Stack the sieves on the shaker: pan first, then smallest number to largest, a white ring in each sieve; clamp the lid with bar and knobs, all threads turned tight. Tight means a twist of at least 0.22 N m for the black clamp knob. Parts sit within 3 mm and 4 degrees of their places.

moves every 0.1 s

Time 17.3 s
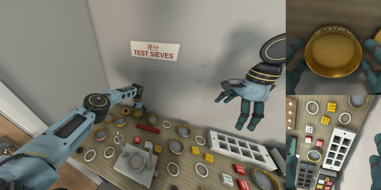C538 R584567311500600500509500600112t519434631i519566631m481566631r481434631e616534245 L489643379500600500407500538086t519552631i519449631m481449631r481551631e454566314

Lt500498500i500501500m500501500r500499500
Lt500494500i500507500m500507500r500493500
Lt500496500i500504500m500504500r500496500
Lt500495500
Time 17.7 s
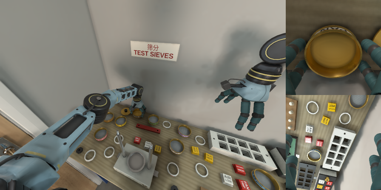C538 R584567311500600500509500600112t519434631i519566631m481566631r481434631e616534245 L489643379500600500407500538075t519546631i519454631m481454631r481546631e454566314

Lt500495500i500504500m500504500r500496500
hold
Lt500501500i500499500m500504500r500496500
Lt500496500i500505500m500505500r500495500
Lt500491500i500513500m500512500r500489500
L499497498t500487499i500519499m500518499r500483499
L499486498
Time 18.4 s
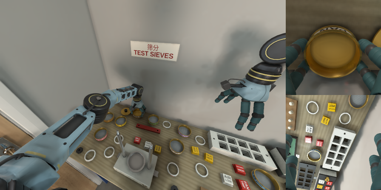C538 R584567311500600500509500600112t519434631i519566631m481566631r481434631e616534245 L489643379500600500407500538068t519541631i519457632m481457632r481542632e454566314

L499471498
L499456495500497499500e483471505
L499447491500493499500e479464503
L498444481500489500500e472460501
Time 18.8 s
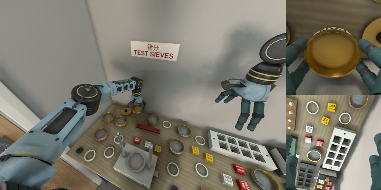C538 R584567311500600500509500600112t519434631i519566631m481566631r481434631e616534245 L489627377500600501406500533068t519541631i519457632m481457632r481541632e448557315

L499444472500487500500e468459497
L499447462499486500500e467461494
L500450457499485500500e470463491
L500452453499484500500
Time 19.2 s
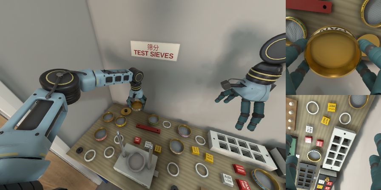C538 R584567311500600499509501600112t519434631i519566631m481566631r481434631e616534245 L490609365500600502401500516068t519541631i519457632m481457632r481541632e435541313

L500453452499483500500
L500453453499483500500
L500453453498483500500
L501453453498483500500e485474484
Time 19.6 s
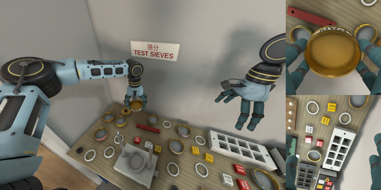C538 R584567311500600499509501600112t519434631i519566631m481566631r481434631e616534246 L490592348500600501400500495068t519541631i519457632m481457632r481541632e425531308

L501453453499483500500e487474483
L501455451499482500500e488475483
L500457449499483500500e489478483
L500462446499483500500e490480483
